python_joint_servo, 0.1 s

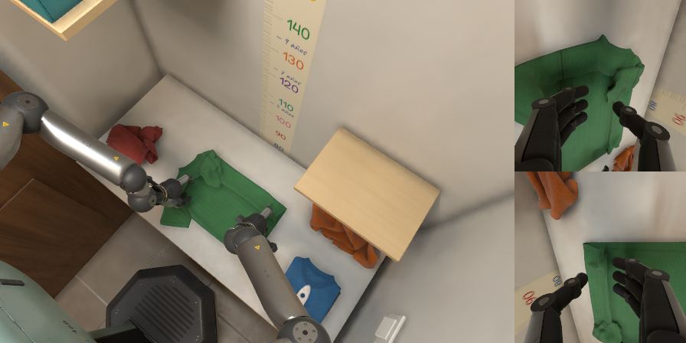R joints 77 34 -118 98 -36 -42 -38, 589 -162 91, 53 1 -85, -85 1 -53, 36, tips 0 -28 145, 23 26 147, 0 26 147, -23 26 147. L joints 73 31 -115 108 -45 -54 -28, 512 114 91, 53 -2 -85, 85 0 53, 36, tips 0 28 145, 23 -26 147, 0 -26 147, -23 -26 147. Torso joints 865. Base. Camera 382 -284 1176, 28 21 -94, 61 -79 1
right.servo_j([1.351, 0.592, -2.059, 1.704, -0.630, -0.729, -0.660])
right.gripper.move(0.036)
right.move_thumb(0.000, -0.028, 0.145)
right.move_index(0.023, 0.026, 0.147)
right.move_middle(0.000, 0.026, 0.147)
right.move_ring(-0.023, 0.026, 0.147)
left.servo_j([1.267, 0.546, -2.001, 1.879, -0.786, -0.936, -0.481])
left.gripper.move(0.036)
left.move_thumb(0.000, 0.028, 0.145)
left.move_index(0.023, -0.026, 0.147)
left.move_middle(0.000, -0.026, 0.147)
left.move_ring(-0.023, -0.026, 0.147)
torso.move(0.865)
base.move(0.000, 0.000, 0.000)

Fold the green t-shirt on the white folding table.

right.servo_j([1.389, 0.603, -1.998, 1.744, -0.830, -0.621, -0.556])
left.servo_j([1.285, 0.550, -1.917, 1.924, -1.007, -0.821, -0.339])
